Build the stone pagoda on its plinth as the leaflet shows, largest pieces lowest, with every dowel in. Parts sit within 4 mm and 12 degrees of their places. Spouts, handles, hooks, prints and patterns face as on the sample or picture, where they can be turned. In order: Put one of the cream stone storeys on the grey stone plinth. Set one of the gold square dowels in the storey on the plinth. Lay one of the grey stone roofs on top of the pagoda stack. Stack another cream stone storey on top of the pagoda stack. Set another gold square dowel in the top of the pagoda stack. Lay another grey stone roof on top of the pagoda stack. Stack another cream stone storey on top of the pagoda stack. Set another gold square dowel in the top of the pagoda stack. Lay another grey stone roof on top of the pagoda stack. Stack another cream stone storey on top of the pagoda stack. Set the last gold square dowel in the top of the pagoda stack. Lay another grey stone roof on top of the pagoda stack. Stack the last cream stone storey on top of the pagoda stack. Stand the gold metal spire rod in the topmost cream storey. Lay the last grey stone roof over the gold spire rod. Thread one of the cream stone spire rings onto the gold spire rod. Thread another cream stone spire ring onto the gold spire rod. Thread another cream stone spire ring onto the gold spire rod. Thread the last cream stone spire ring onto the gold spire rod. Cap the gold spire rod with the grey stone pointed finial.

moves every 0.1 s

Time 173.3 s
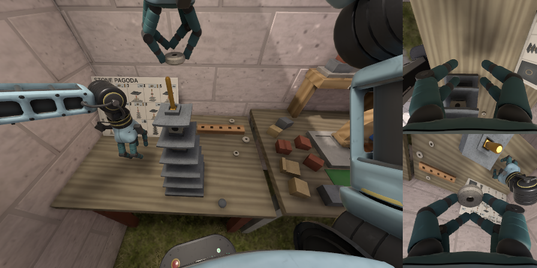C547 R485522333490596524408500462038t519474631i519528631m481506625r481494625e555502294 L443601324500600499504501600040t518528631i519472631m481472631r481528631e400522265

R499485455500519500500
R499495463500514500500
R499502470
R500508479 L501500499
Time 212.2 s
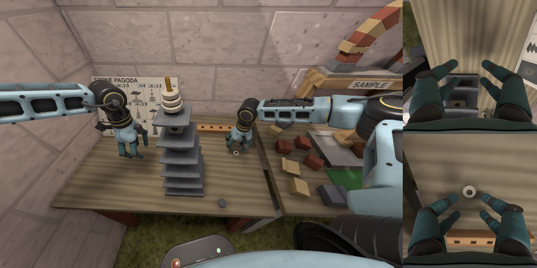C547 R543629348500600505400500500037t519473631i519527631m481527631r481473631e600545301 L443601324500600499504501600040t518528631i519472631m481472631r481528631e400522265

R499523499t500512500i500487500m500488500r500512500
R500516499t500512500m500488500r500512500
R500508499t500502499i500496499m500497499r500503499
Rt500503498i500493496m500495497r500506497
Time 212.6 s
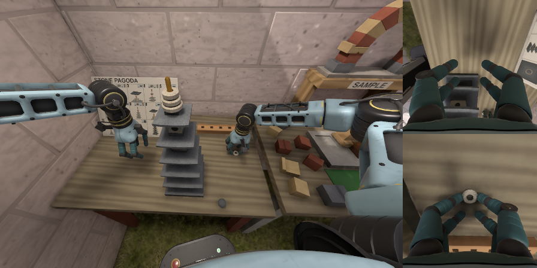C547 R543634348500600505400500500023t519480631i519520632m481517631r481483631e599547303 L443601325500600500504500600040t518528631i519472631m481472631r481528631e400522266

Rt500505498i500491496m500495497r500505497
Rt500510498i500486496m500490497r500510497
Ri500486496m500491497r500509497
Rt500511497i500485496m500492498r500508498
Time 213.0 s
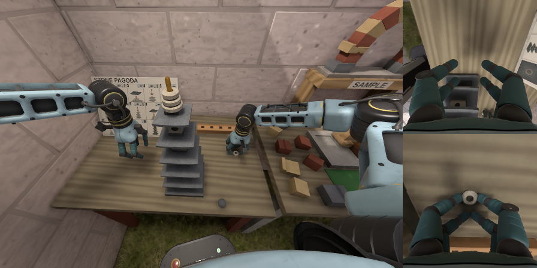C547 R543634348500600505400500500022t519481631i519519631m481508627r481492627e599547303 L443601324500600500504500600040t518528631i519472631m481472631r481528631e400522266

Rt500512496i500483494m500494498r500506498
Ri500482494m500495498r500505498
Rt500513496i500480493m500494498r500505498
Rt500514495i500479492m500493497r500506497
R500497499i500478492m500492497r500507497
R500491499t500515494i500477491m500492496r500509496
R500478499t500516494i500476490m500491495r500510495
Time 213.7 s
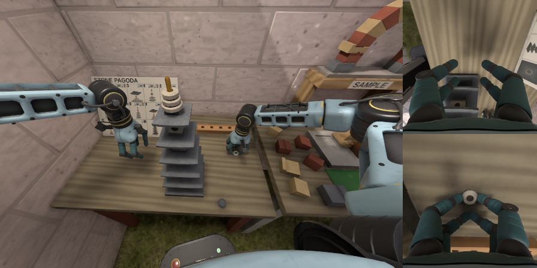C547 R543634348500600505400500500021t519482631i519519631m481506627r481494627e599547302 L443601324500600499504501600040t518528631i519472631m481472631r481528631e400522266

R500461499t500517493i500474488m500490494r500511494e505485494
R500445499i500473488m500489494r500512494
R500435499t500518493i500472487m500488493r500513493
R499429498t500519492i500470486m500487492r500514492
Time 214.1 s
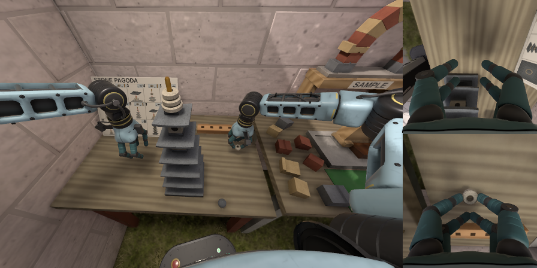C547 R543622348500600505400500500021t519482630i519519631m481506627r481494627e602542299 L443601324500600499504501600040t518528631i519472631m481472631r481528631e400522265

R497426497i500469485m500486492r500515492
R494426496e498477495
R490426494e494474497
R486427492500501500500e490473499
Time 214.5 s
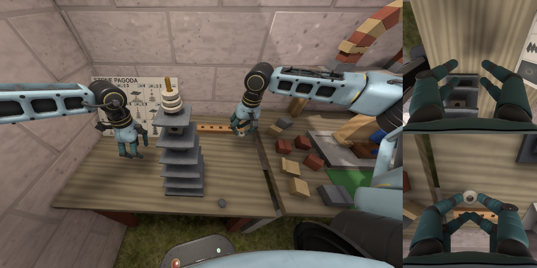C547 R542598347500600506400500500021t519482630i519519631m481505627r481495627e602536297 L443601324500600499504501600040t518528631i519472631m481472631r481528631e400522265

R482428490500502500500e487473500
R479429487499504500500e482472502
R476431485499505500500
R472432483499506500500
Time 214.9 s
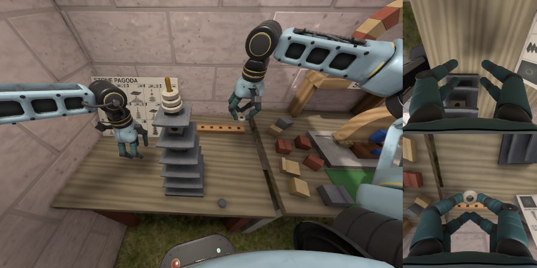C547 R536573344500600505400499504021t519482630i519519631m481505627r481495627e598527297 L443601324500600499504501600040t518528631i519472631m481472631r481528631e400522265

R469434482500505500500
R466435481500505500500e468468502
R465437480500505500500e465467500
R464437479499506500500e461467498
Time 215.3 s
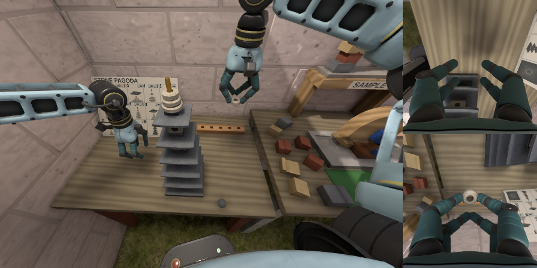C547 R526552338500600505400500509021t519482630i519519631m481505627r481495627e589517297 L443601324500600499504501600040t518528631i519472631m481472631r481528631e400522265

R464438479499506500500e459469496
R462440478500506500500
R459443476500506500500
R454448474500507500500
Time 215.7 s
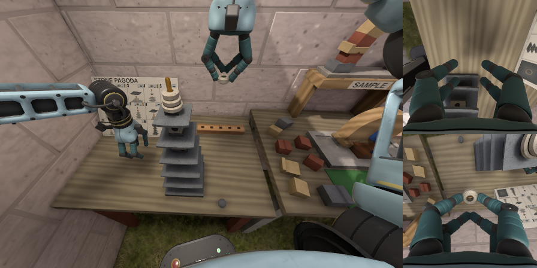C547 R514532332501600505401500516021t519482630i519519631m481505627r481495627e575507296 L443601324500600499504501600040t518528631i519472631m481472631r481528631e401522266

R450455471500508501500
R448466470500508501500e446481487
R450478471500509501500e451486486
R455489475500508501500e459491488
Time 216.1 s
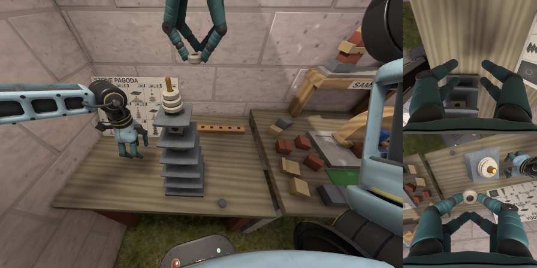C547 R498519323501600504403500525021t519482630i519519631m481505627r481495627e559500292 L443601324500600499504501600040t518528631i519472631m481472631r481528631e401522266

R463498479500506501500
R474506484
R485513490
R494513495
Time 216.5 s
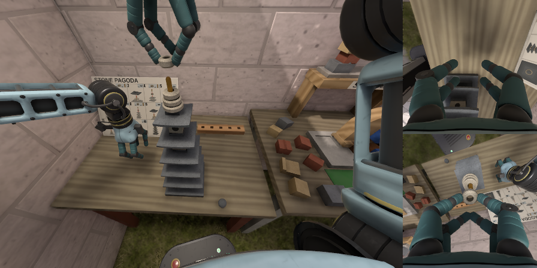C547 R487520318501600504405500530021t519482630i519519631m481505627r481495627e551499290 L443601324500600499504500600040t518528631i519472631m481472631r481528631e401522266

R499509498
R501504499
hold
hold
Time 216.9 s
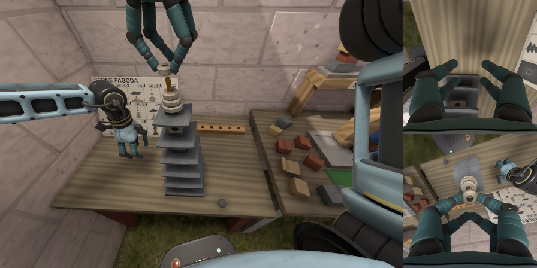C547 R487523317500600504405499530021t519482630i519519631m481505627r481495627e552500291 L443601324500600500504500600040t518528631i519472631m481472631r481528631e401522266

hold
hold
hold
R502500499
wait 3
R502501499501500501500
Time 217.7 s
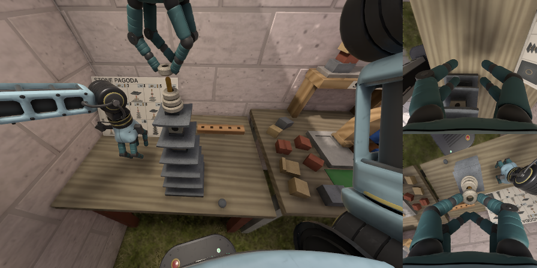C547 R487523317500600504405499530021t519482630i519519631m481505627r481495627e552500291 L443601324500600499504500600040t518528631i519472631m481472631r481528631e401522266

R502503498
R502506498
R502509499501500501500
R501516499
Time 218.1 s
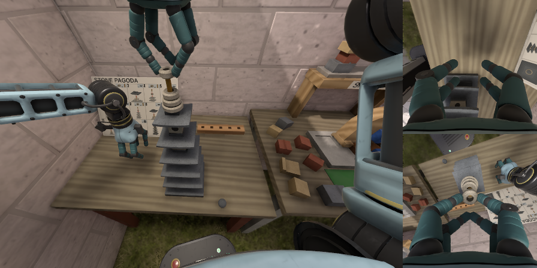C547 R487524317499600505405498530021t519482630i519519631m481505627r481495627e554500292 L443601324500600500504500600040t518528631i519472631m481472631r481528631e401522266

R501521499
R501519499e507503504
R501514499
hold
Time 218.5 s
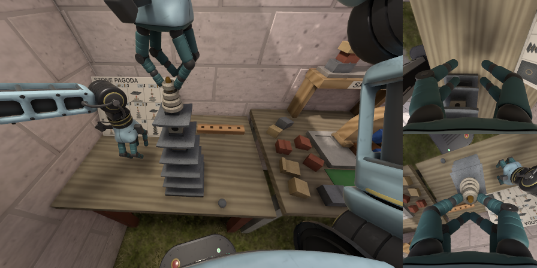C547 R487530317499600506405498530021t519482630i519519631m481505627r481495627e557501293 L443601324500600499504501600040t518528631i519472631m481472631r481528631e401522265

R501503499
hold
hold
R501500499
hold
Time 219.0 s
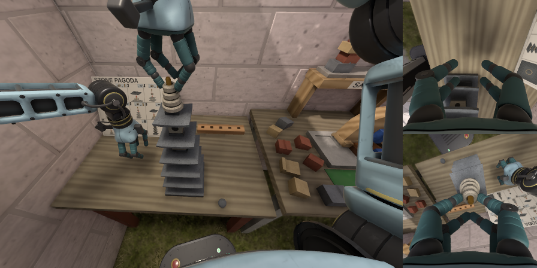C547 R487531317499600505405497530021t519482630i519519631m481506627r481495627e557501293 L443601324500600500504500600040t518528631i519472631m481472631r481528631e401522266

Rt500510497i500483494m500493496r500508496
Rt500501500i500500499m500499500r500499500
Rt500498500i500502500m500502500r500498500
Rt500496500i500504500m500504500r500496500
Rt500491500i500506500m500512502r500488502
Rt500491500i500507500m500515503r500485503
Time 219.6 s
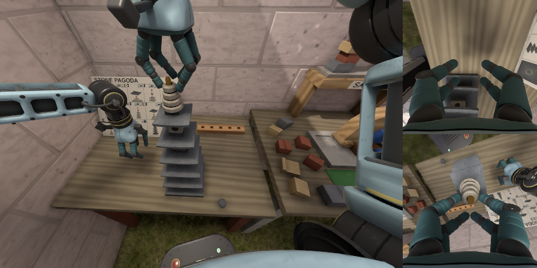C547 R487531317499600505405498530030t519477631i519524631m481510627r481490628e557501293 L443601324500600499504501600040t518528631i519472631m481472631r481528631e401522266

Rt500496500i500503500m500514503r500486503
Rm500510502r500490502
R501496499
R501490499
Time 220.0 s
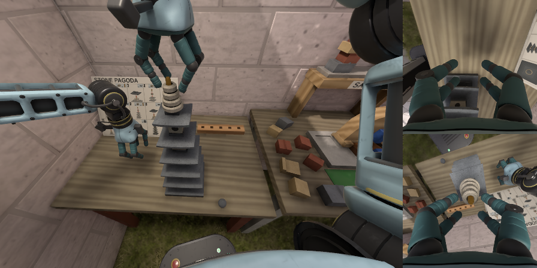C547 R487531317499600506405498530038t519473631i519527631m481524630r481476631e557501293 L443601324500600500504500600040t518528631i519472631m481472631r481528631e401522266

R501481499t499498501i500502500m500504501r500496501
R501472499t499498500r500496500
R505466499r500497500
R510465499m500502500
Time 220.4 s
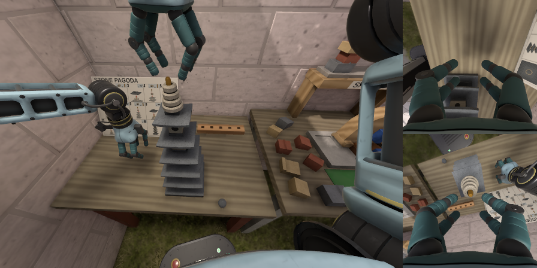C547 R488524317499600505405497530041t518471631i519528631m481527631r481472631e554500291 L443601324500600499504501600040t518528631i519472631m481472631r481528631e401522266

R517471500501503499500e498493491
R520483500502507497500e505493492
R524497500504512495500e513494493
R529509501505516494500e522496495
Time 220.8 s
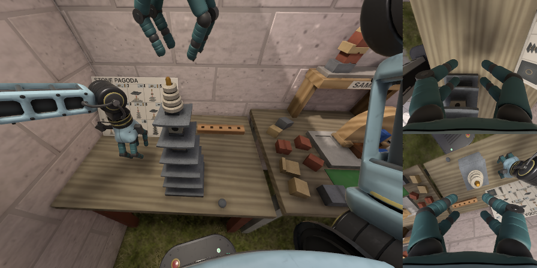C547 R493517318502600507407499535041t518471631i519529631m481528631r481472631e555498289 L443601324500600499504501600040t518528631i519472631m481472631r481528631e401522266

R535521500506520493500
R540533498507522493500
R541543493507522492500
R538551488506521493500
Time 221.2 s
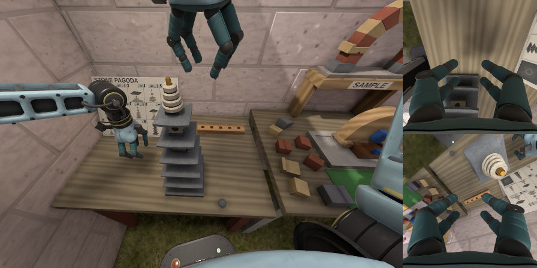C547 R505526318512598513417502556041t518471631i519529631m481528631r481472631e567498288 L443601324500600499504501600040t518528631i519472631m481472631r481528631e401522266

R532556483505521493500e531504496
R526559479505521493500e523503495
R520561475505520493500e514501495
R516563472505519493500e507501498
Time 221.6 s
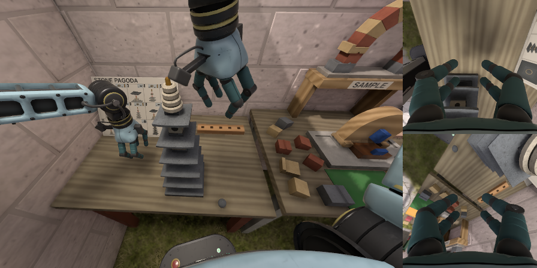C547 R514545312523596516433504574041t518471631i519529631m481528631r481472631e576499286 L443601324500600499504501600040t518528631i519472631m481472631r481528631e400522266

R514564470505518494500
R512564470505517494500
R512564470504517494500e487498503
R511564470504517494500e479497504
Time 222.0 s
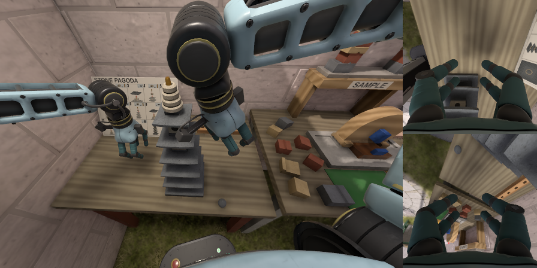C547 R519566303533593516449504586041t518471631i519529631m481528631r481472631e575499286 L443601325500600499504501600040t518528631i519472631m481472631r481528631e400522266

R510563472505518494500e471497506
R509560474506520494500e463499508
R508557478505518495500e461502510
R507554481503513497500e463505512
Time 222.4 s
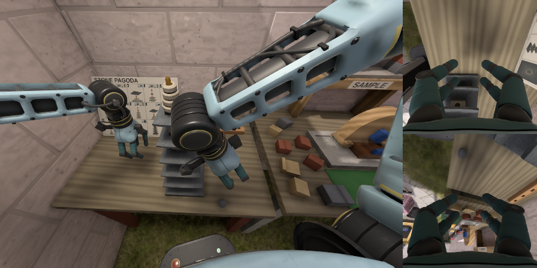C547 R522586294543589514468501595041t518471631i519529631m481528631r481472631e564498288 L443601325500600500504500600040t518528631i519472631m481472631r481528631e401522266

R506554484502507498500e464510514
R506559486e461515517
R505562488e458520518
R504562491e457524518
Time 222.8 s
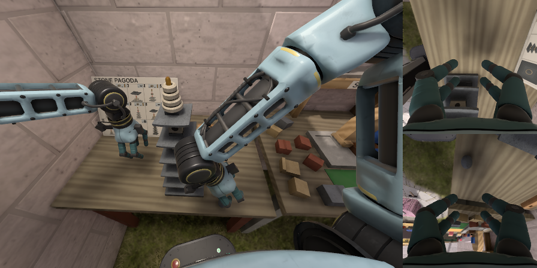C547 R524605290547588512474500597041t518471631i519529631m481528631r481472631e551502293 L443601325500600500504500600040t518528631i519472631m481472631r481528631e401522266

R502553493e463523515
R502540496e473519511
R501525498e484513507
Re493506503
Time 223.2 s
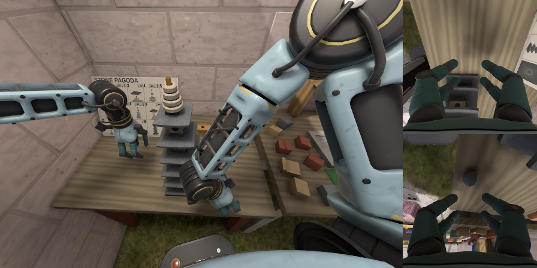C547 R525620288546588512474500597041t518471631i519529631m481528631r481472631e540509297 L443601324500600500504500600040t518528631i519472631m481472631r481528631e401522266

hold
R500500499500500501500
hold
hold
hold
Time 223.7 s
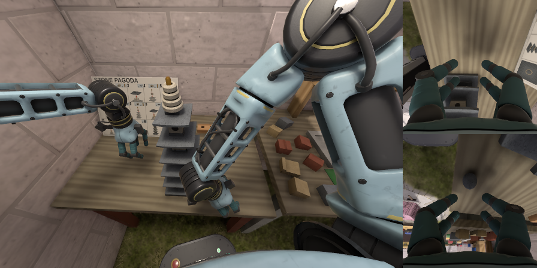C547 R524621288545588512474500597041t518471631i519529631m481528631r481472631e539509298 L443601325500600500504500600040t518528631i519472631m481472631r481528631e401522266

R501508500
R501516500
R501526500
R501529499t500506500i500493500m500494500r500506500
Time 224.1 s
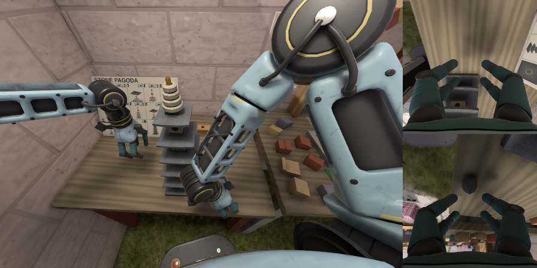C547 R524625289546588512474500597041t518471631i519529631m481528631r481472631e536512299 L443601325500600500504500600040t518528631i519472631m481472631r481528631e401522266

R501525499t500512500i500487500m500488500r500512500
R501517499t500512500i500487500m500488500r500512500
Rt500503500i500497499m500497500r500502500
Rt500504498i500490496m500493497r500507497
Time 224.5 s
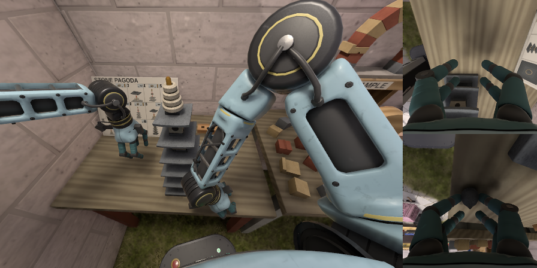C547 R524631288546588512474500597026t518479632i519522632m481518631r481482631e532516300 L443601325500600500504500600040t518528631i519472631m481472631r481528631e401522266

Rt500511495i500479491m500484493r500516493
Rt500518492i500470485m500475487r500525487
Ri500471487m500480490r500520490
Rt501519493i500470486m500487493r500513493
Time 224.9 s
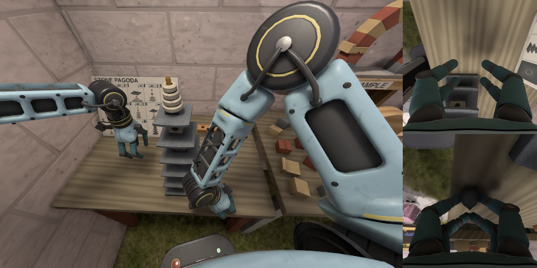C547 R524632288545588512474500597024t518480630i519520631m481506625r481494625e532517300 L443601325500600499504501600040t518528631i519472631m481472631r481528631e401522266

hold
Rr500512494
hold
hold
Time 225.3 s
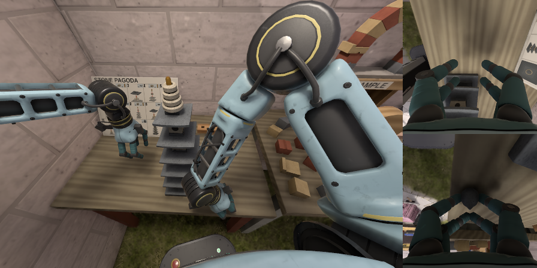C547 R524632288545588512474500597024t519480630i519520631m481506625r481495626e532516300 L443601325500600500504500600040t518528631i519472631m481472631r481528631e401522266

R500494499
R500486499
R501470499
R501456499e531471490
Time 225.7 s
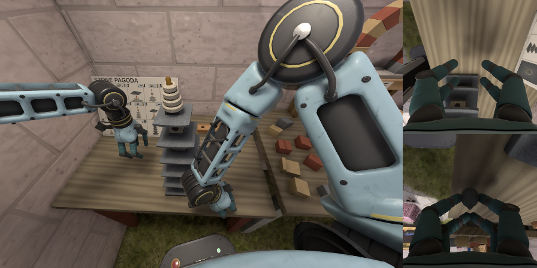C547 R524628288545588512474500597024t519480630i519520631m481506625r481495626e535514299 L443601324500600499504501600040t518528631i519472631m481472631r481528631e401522266

R501443499e541465485
R501434499e547465482
R500430500e551469480
R500428501e550474479
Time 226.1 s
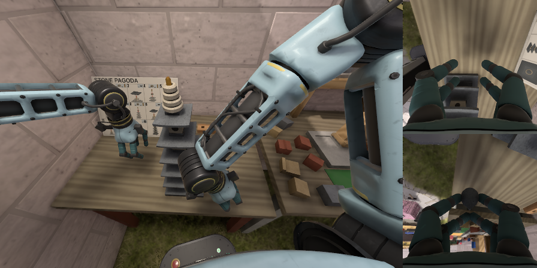C547 R524606289545589513474499597023t519480630i519520631m481506625r481495626e549503294 L443601325500600499504501600040t518528631i519472631m481472631r481528631e401522266

R498428502e546480478
R496428503e542489485
R494430505500498499500e536496492
R493432506500496499500e528498493
